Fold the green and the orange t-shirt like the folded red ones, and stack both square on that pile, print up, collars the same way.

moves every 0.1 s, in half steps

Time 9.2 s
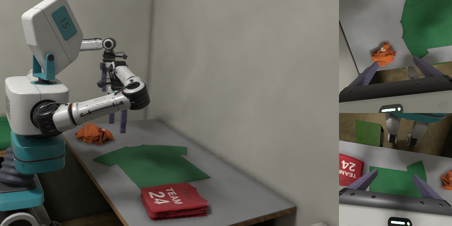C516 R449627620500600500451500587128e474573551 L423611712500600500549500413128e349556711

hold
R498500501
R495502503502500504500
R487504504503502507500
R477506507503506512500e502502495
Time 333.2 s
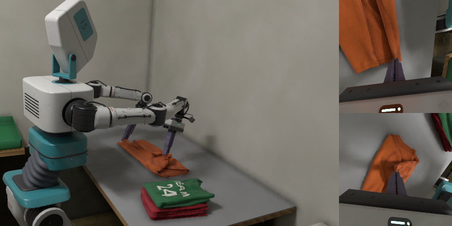C516 R505669655478594474443466425003e492604603 L447676718460589478425455451003e402606711

hold
R500512500498500501500 L499508498
R500524500499498503500 L497516499499500503500
R500528500 L498518501497498504500
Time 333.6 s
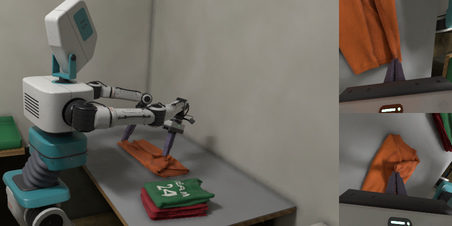C516 R505671655477594473444465425003e491605604 L446678718460589477426454452003e403607711

R503522501498498501500 L500512500497498504500
R503516501498496501500 L502508499497500504500
R502512504498496501511 L501504502497500504511
R504506505498498501500 L503500501
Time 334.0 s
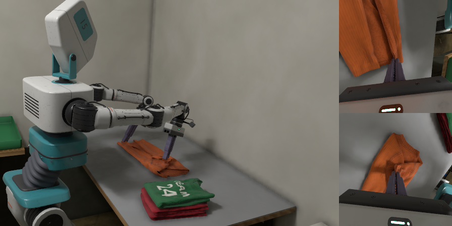C516 R506675655477593472446464424003e488607607 L447680718458587475427451452003e406609707

R504500505 L504496503499500503500
hold
hold
hold
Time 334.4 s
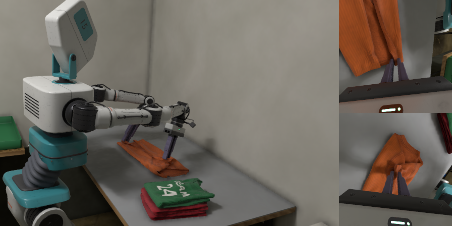C516 R507675656477593471446463424014e487607609 L447679718457586474428450453014e409609704

hold
hold
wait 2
R506486508504500498504 L511488504504502494504
R511470515507500497508 L520474510506502490509
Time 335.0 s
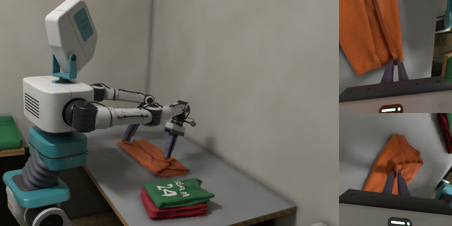C516 R507673657478594473446465423014e487606609 L449677719459588476426453452014e408608705

R511460513510500493500 L519464511509500487500
R509460509512498492510 L517462507510498484504e463464542
R507456505514498491500 L515460504512494483500e458462542
R506454499514496491500e532472451 L514460498512490483500e456466539
